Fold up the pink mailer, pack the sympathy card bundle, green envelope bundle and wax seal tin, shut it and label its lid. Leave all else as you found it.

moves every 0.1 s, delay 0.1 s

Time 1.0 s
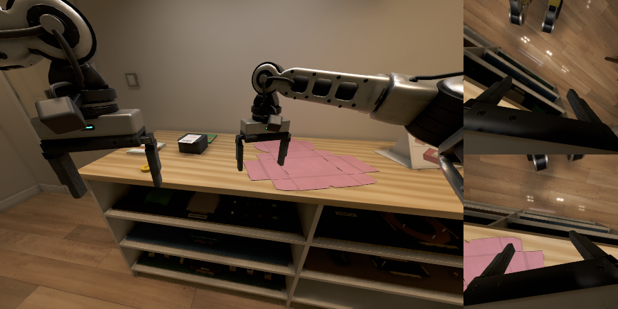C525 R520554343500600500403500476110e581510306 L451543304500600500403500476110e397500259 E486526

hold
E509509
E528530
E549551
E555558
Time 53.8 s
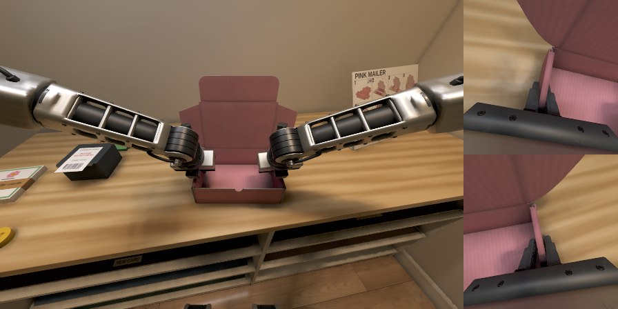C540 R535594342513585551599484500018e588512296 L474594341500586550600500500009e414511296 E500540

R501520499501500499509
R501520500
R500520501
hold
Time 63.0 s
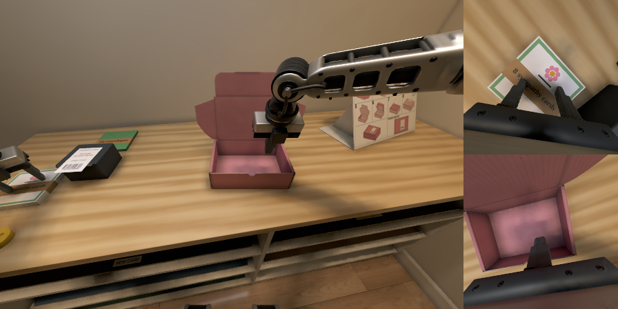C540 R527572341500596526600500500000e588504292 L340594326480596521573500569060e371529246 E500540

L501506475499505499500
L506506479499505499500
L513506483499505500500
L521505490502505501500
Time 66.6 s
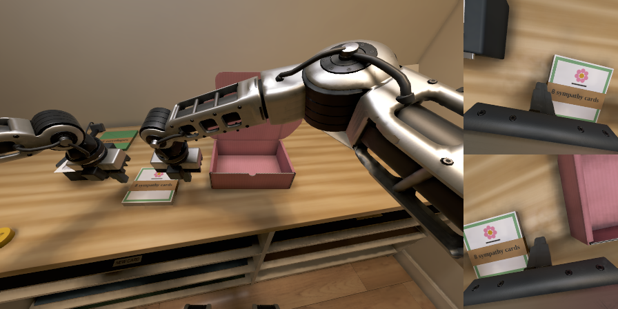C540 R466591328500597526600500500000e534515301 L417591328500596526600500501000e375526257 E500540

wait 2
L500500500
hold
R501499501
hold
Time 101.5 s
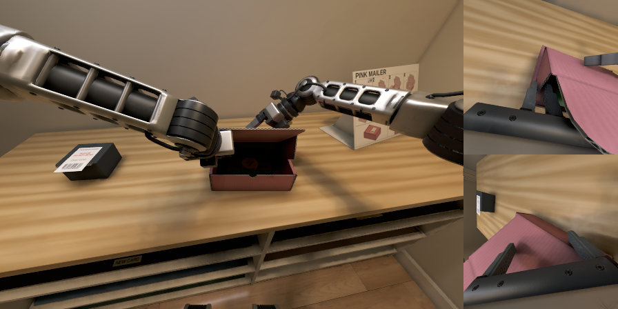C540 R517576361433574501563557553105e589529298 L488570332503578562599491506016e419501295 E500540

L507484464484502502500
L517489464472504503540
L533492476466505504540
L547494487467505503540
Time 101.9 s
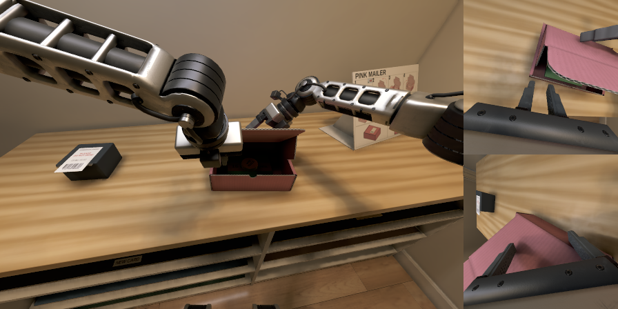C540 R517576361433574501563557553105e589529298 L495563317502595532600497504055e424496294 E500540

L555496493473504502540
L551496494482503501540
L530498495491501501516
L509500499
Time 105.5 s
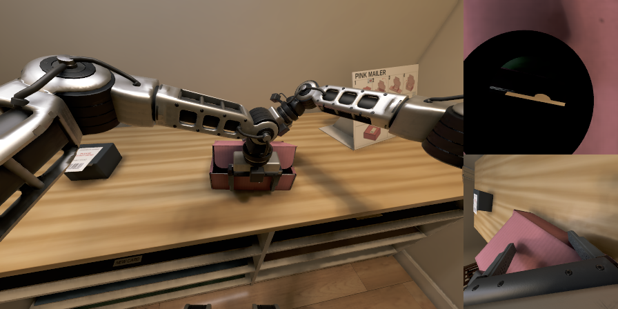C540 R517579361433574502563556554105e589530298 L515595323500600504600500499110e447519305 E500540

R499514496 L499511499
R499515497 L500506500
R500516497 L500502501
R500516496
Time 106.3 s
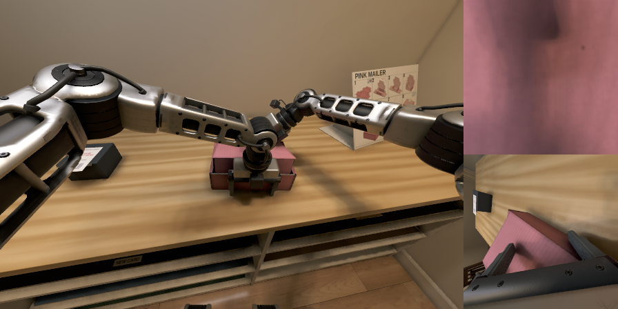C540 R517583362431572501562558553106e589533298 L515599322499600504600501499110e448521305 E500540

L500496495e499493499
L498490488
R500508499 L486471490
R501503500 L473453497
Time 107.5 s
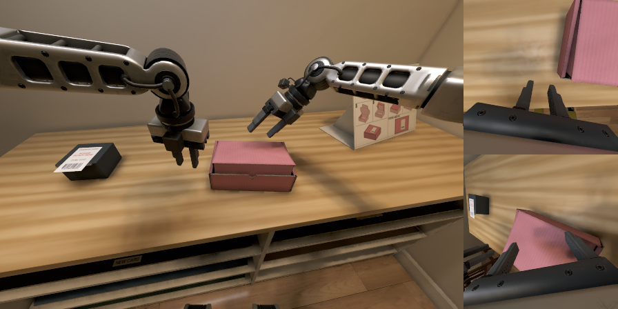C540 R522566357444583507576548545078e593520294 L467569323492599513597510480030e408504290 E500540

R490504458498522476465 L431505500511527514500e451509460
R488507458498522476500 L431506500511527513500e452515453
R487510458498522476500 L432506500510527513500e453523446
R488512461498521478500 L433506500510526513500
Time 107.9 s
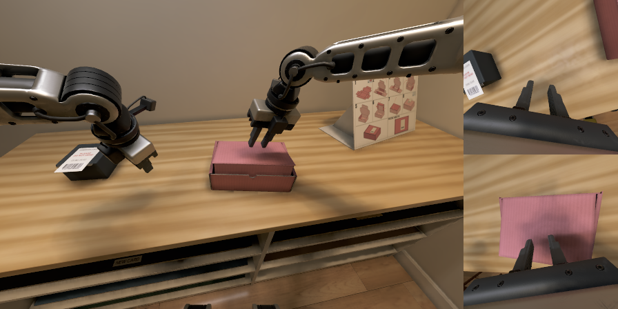C540 R516568337485597518598513512030e584496290 L434571323483591537574536444030e382512267 E500540

R492517476499514486500 L433505500511526513500
R497521492 L434505499511526513500
R500521499e493505505 L434505500510526514500
R501518500 L434505500510526514500
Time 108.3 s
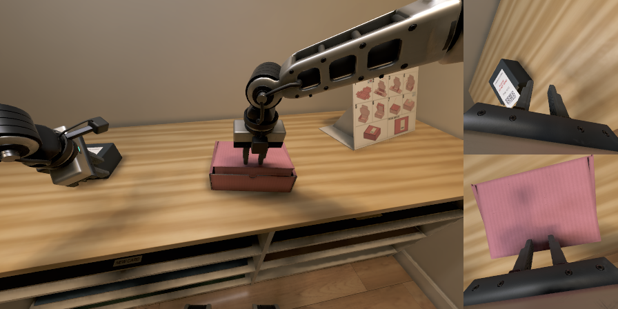C540 R515575330500598518600500500030e575492292 L410573323484582555545555430030e371526243 E500540

R500515500 L434505500510525513500e507545435
R500512501 L439505499509524512500e511530450
R500507501 L461503499506515508500e507510471
L485501499
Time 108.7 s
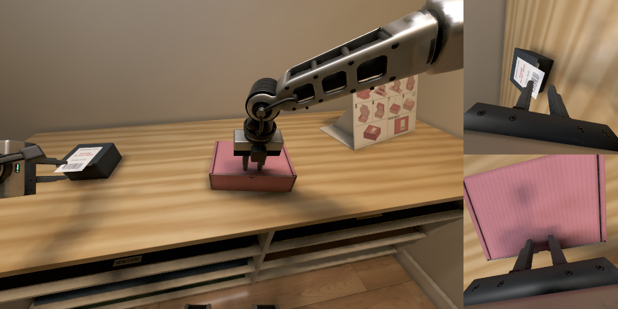C540 R515581330500598518600500500030e573494293 L383575323493571570510570429030e373544216 E500540

hold
L501500501500500501500
hold
hold
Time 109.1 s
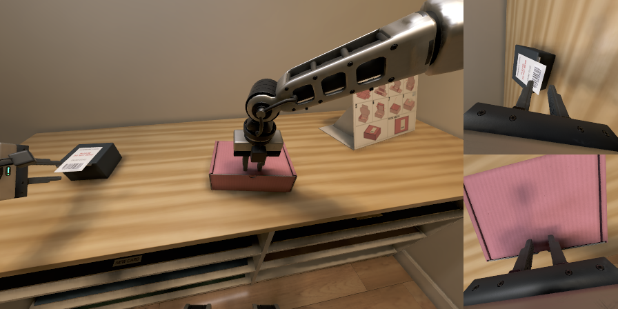C540 R515580330500598518600500500030e573494293 L382575323493570571507571430030e373544213 E500540

hold
hold
L501500500
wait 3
R500504500500502500500 L499508511
R500507501500503500500 L497515520
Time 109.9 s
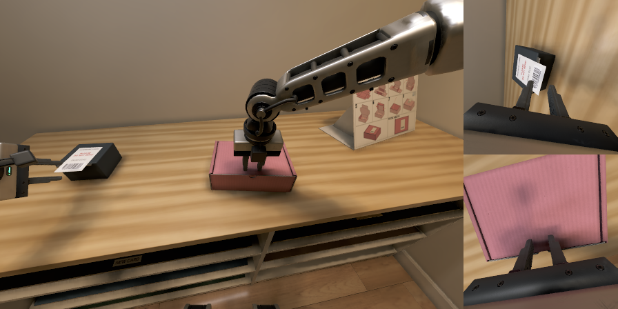C540 R515581330500598518600500500030e573494294 L382575323493570571507571430030e372543215 E500540

L497514520
R500503501 L498507515
R502489505499500504500 L499500510500501500500
R505475511498500507500 L500494505500501500470
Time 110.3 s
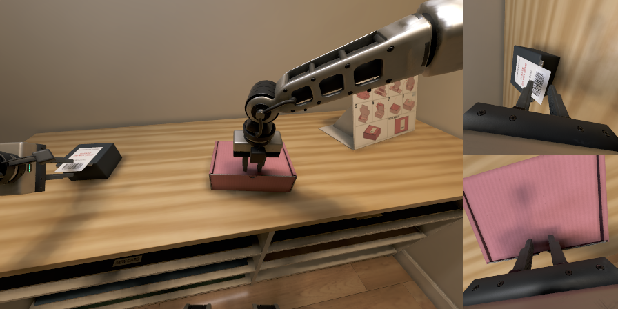C540 R515581331500598518600500497030e573494294 L381580331493571571507571430030e371540221 E500540

R511473520498500509500 L500490503
R516481529497500509500 L500488505501500500500
R519487535497500509500 L500501501
R519487535497499509500 L500500500
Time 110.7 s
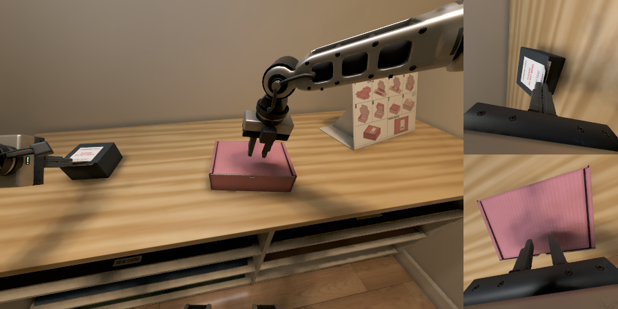C540 R519572339488598514599512497030e582497292 L381576332493570571506571430000e371539223 E500540

R518487535498499509500 L500493501
R517489532498500508500 L500483501
R511493520499500505500 L500474499
R504497507 L501470494
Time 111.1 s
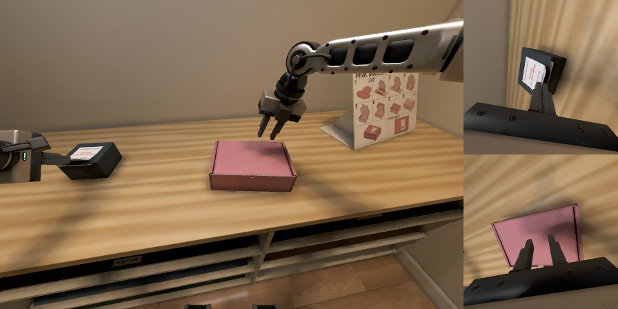C540 R527566353476596510597525497030e587504293 L381573333493571570507571430000e371538223 E500540

L501466492e501506500
L501465492e500503500
L500477495e500501502
L500493498e500501502
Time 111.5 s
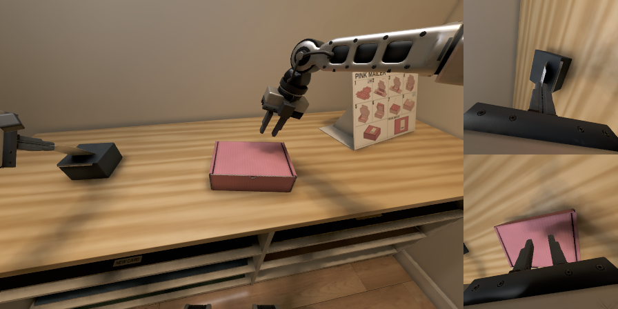C540 R528566355474596510596526497030e587505294 L381558330494570571507571430000e371540223 E500540

hold
hold
hold
hold
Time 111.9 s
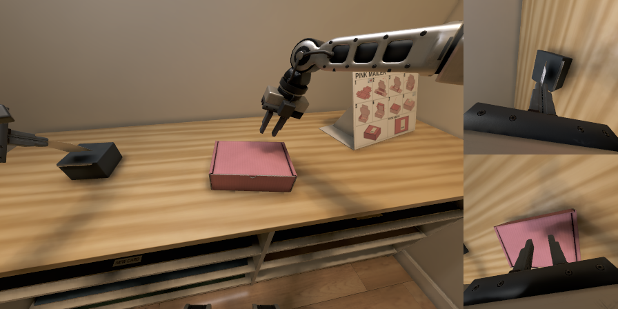C540 R528566355474596510596526497030e587505294 L381556329493571570506571429000e371540224 E500540

hold
L499500500
hold
hold
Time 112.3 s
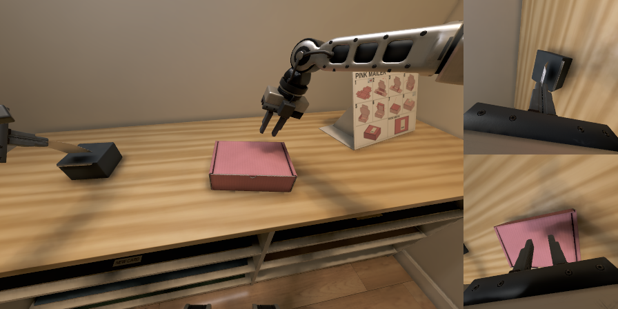C540 R528566355474596510596526497030e587505294 L381556329493571570506571429000e371540223 E500540

hold
L524499503
L548498505500501500500
R501500500 L559498506500502500500
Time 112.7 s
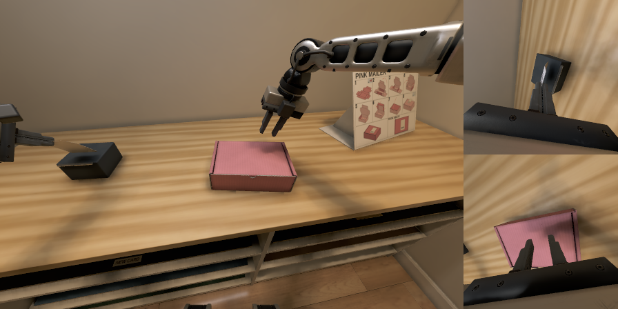C540 R528566355474596510596526497030e587505294 L388556330494571570506571430000e371539225 E500540

L558498506500502500500
L557498506
L558498506500502500500
L558498506
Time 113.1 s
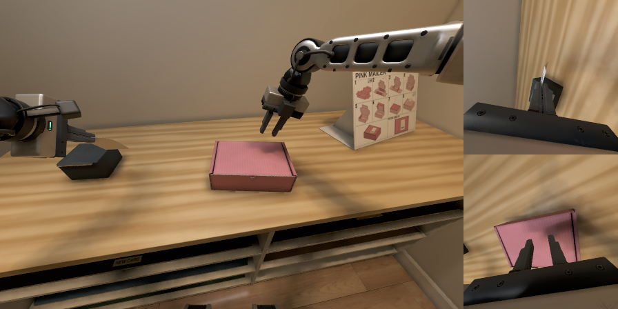C540 R528566355474596510596526497030e587505293 L412555333495571571505571429000e370530237 E500540

L557498506500502499500e514470546
L557498506e520468548
L557498506500501500500e525468549
L557499506500502500500e532472549
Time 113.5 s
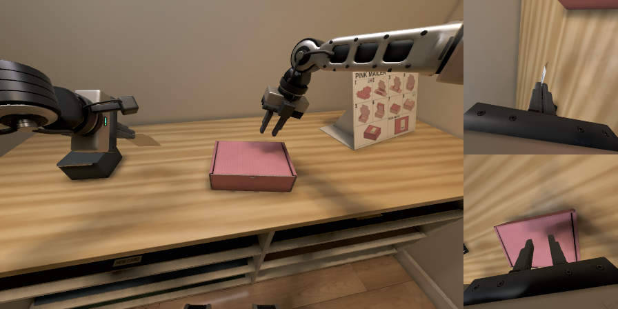C540 R528566355474596510596526497030e587505294 L437554335497571571503571429000e376517257 E500540

L557499507e537477548
L557500507500502499500e542480545
L557501506e546482541
L557501506500502500500e549486537
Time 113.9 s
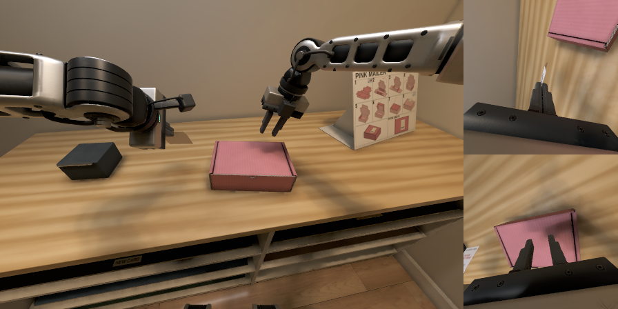C540 R528566355474596510596526497030e587505293 L462554338498571571502571429000e391506277 E500540

L557502506500502500500e551490533
L557502507500502500500
L557501507501502500500
L558502506
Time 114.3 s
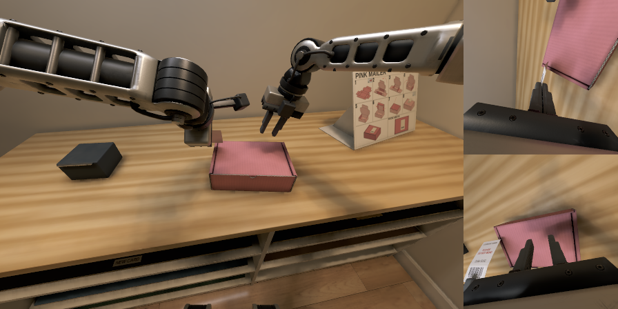C540 R528566355474596510596526497030e587505293 L489555342500571571500571429000e419501295 E500540

L557503506500502499500
L554510505
R498501500500500499500 L548517502500502500500e547508508
R488505500500500495500 L529522492
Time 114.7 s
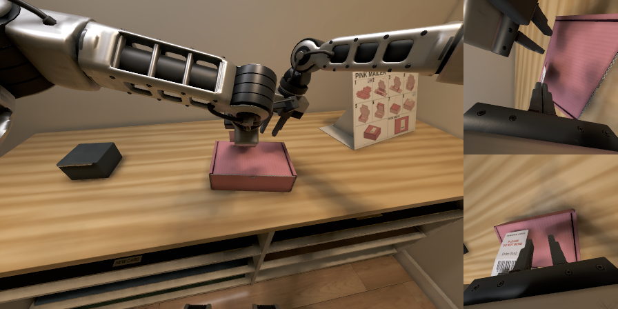C540 R528566355474596510596526497030e587505293 L510558344501571570499570429000e436503300 E500540

R477509500499500491500 L509522483
R472512500499500488500 L498523482
R475515500500500488500 L498525486
R484520500500500489500e466500509 L500525491
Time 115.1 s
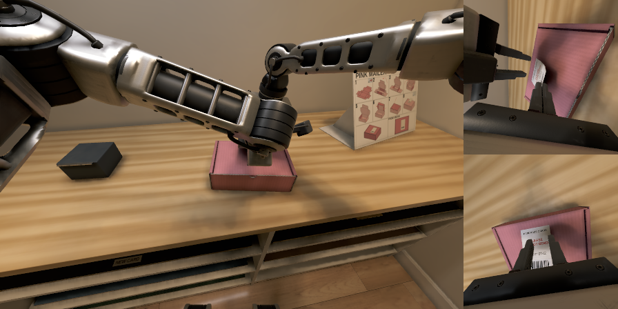C540 R519570355488599509599513497030e576504297 L515568338502571571498571429000e445506301 E500540

R492525501500500489500 L500524495
R497525501500500493500 L500515497
R500521500 L500506499
R501512500
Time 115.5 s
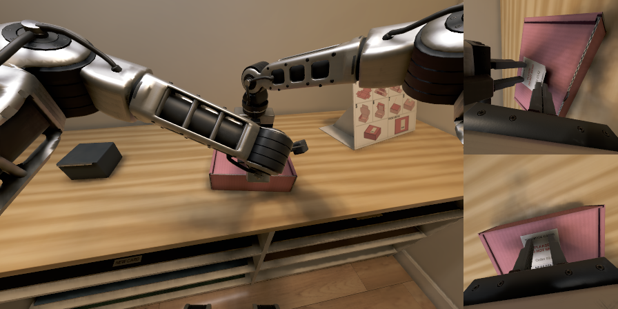C540 R515580355500600509600500497030e564506301 L515576335502571571498571429000e447511303 E500540

hold
hold
L500498500500500500512
L500496500
L500497499
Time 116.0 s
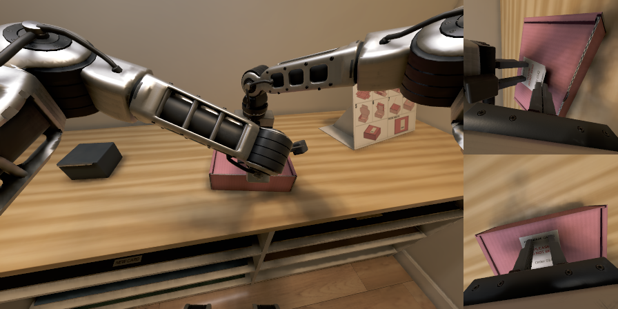C540 R515580355500600509600500497030e564506301 L515576336502570571498571430011e447511303 E500540

L500496497
L500491486
R500504499 L497486477
R500498497 L484481475
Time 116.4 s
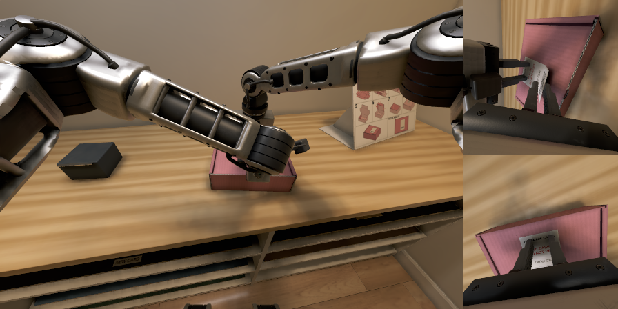C540 R515580355500600509600500497030e564506301 L515574333502571571498571429012e447510303 E500540

R500491492 L470478480
R499491480 L459482491
R499497470 L453488502500500500540
R499508478 L450492508500500500540e446494485
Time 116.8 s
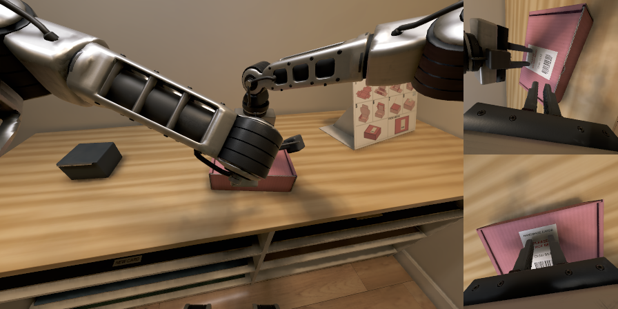C540 R515578351500600509600500497030e567503300 L504565325502570571498571430012e436503300 E500540

R499514492 L450493508500500500540
R500511500 L451493508500500500515
R500505500 L451494508
R500498497 L451493509
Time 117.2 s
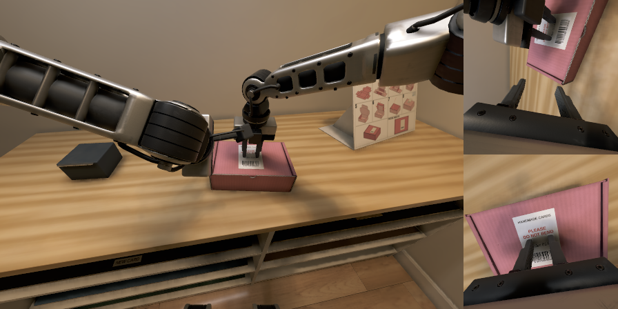C540 R515581346500600510600500497030e569502299 L482562328503570571498571430060e412503292 E500540

R500490492 L454493509e456507467
R499490480 L472496505
R499497471 L490498501
R500509479
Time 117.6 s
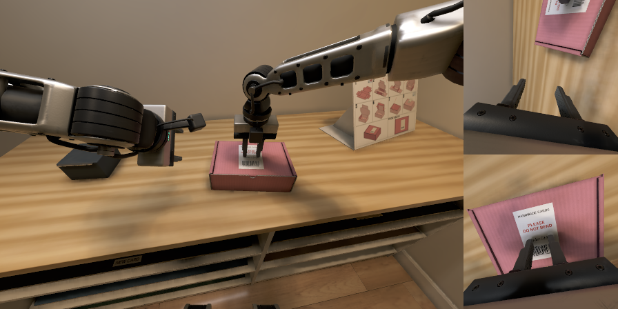C540 R515578341500600509600500497030e571499297 L465560331503570571498571430060e394506280 E500540

R500514493
R500511500
R500505500
hold
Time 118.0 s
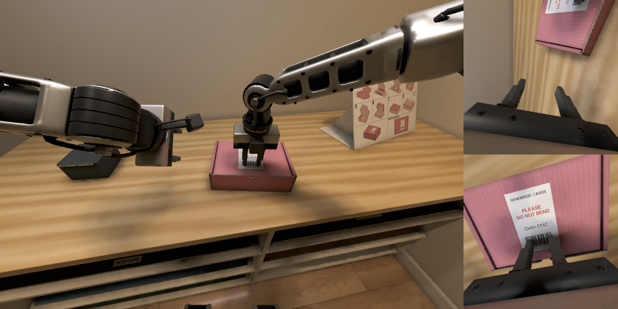C540 R515581336500600509600500497030e572499297 L464559331502570571498571430060e394506280 E500540

hold
R502486497
R507469494
R518464489e520479481
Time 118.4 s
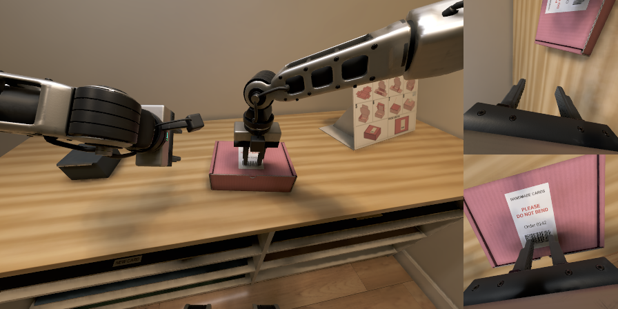C540 R515577335500600509600500497030e572498296 L464560331502571571498571430060e394506279 E500540

R530473484500500500530
R538480482
R539483482
R539483482
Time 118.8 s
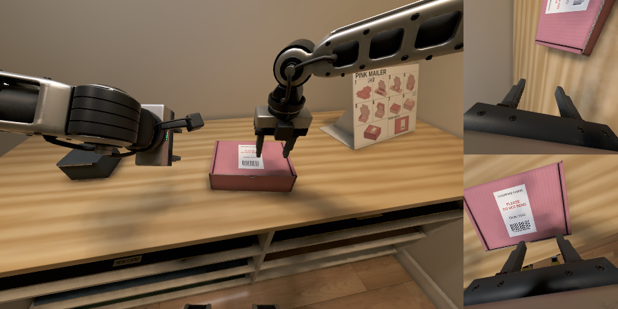C540 R531565327500600509600500497060e589490284 L464559331502570571498571430060e394506279 E500540

R539483482
R540483481
R537485482e535511473
R523491489e522512485
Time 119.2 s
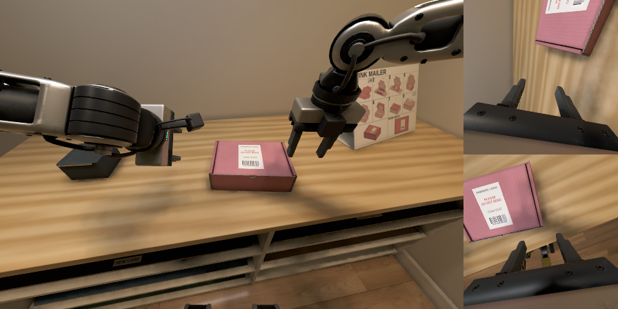C540 R545558320500600509600501497060e601490274 L464559331502570571498571430060e394506279 E500540

R508497497
hold
hold
hold
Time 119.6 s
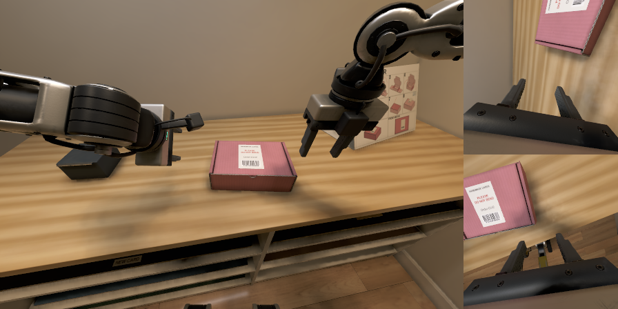C540 R549557318500600509600500497060e607493270 L464559331502570571498571430060e394506279 E500540

hold
hold
hold
hold
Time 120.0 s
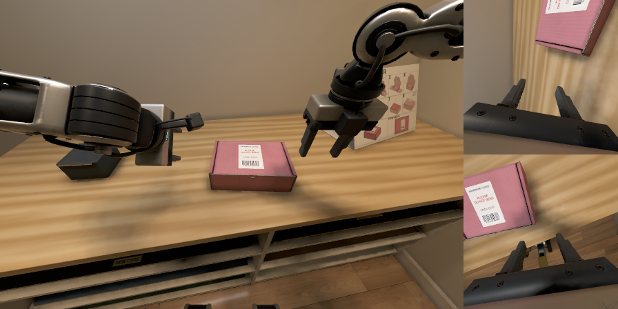C540 R549557318500600509600500497060e606493270 L464559331502570571498571430060e394506279 E500540

hold
hold
hold
hold
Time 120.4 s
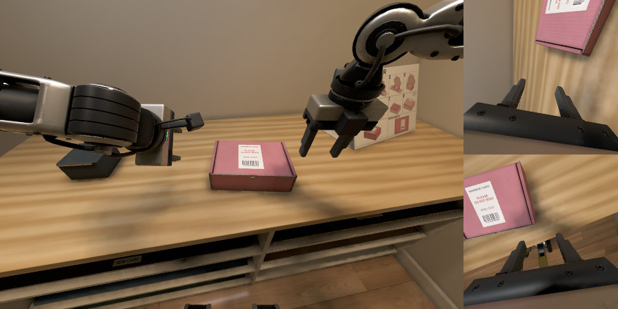C540 R549557318500600509600500497060e606493270 L464559331502570571498571430060e394506279 E500540

done
